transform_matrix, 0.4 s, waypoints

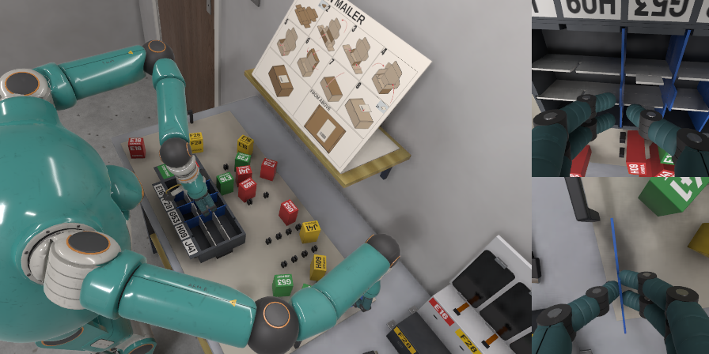R 564 -433 69, 0 -1 -100, 14 99 -1, 0, tips 0 -8 145, 12 6 146, -12 8 146. L 356 -22 92, 28 -8 -96, 3 100 -8, 10, tips 0 15 145, 12 -13 146, -12 -12 147. Base. Camera 92 -623 990, 40 52 -76, 85 -51 10
right matrix: -0.991 0.135 -0.002 0.564 0.135 0.991 -0.007 -0.433 0.001 -0.007 -1.000 0.069; gripper: 0.000; thumb: 0.000 -0.008 0.145; index: 0.012 0.006 0.146; middle: -0.012 0.008 0.146
left matrix: -0.960 0.029 0.277 0.356 0.006 0.996 -0.084 -0.022 -0.278 -0.079 -0.957 0.092; gripper: 0.010; thumb: 0.000 0.015 0.145; index: 0.012 -0.013 0.146; middle: -0.012 -0.012 0.147
base: 0.000 0.000 0.000

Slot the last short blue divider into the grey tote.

right matrix: -0.992 0.127 0.000 0.555 0.127 0.992 0.002 -0.417 0.000 0.002 -1.000 0.129; thumb: 0.000 0.004 0.139; index: 0.012 -0.002 0.142; middle: -0.012 -0.001 0.143
left matrix: -0.914 -0.237 0.328 0.445 -0.225 0.971 0.075 0.005 -0.337 -0.005 -0.942 0.117; gripper: 0.049; thumb: 0.000 0.036 0.145; index: 0.012 -0.034 0.146; middle: -0.012 -0.035 0.147
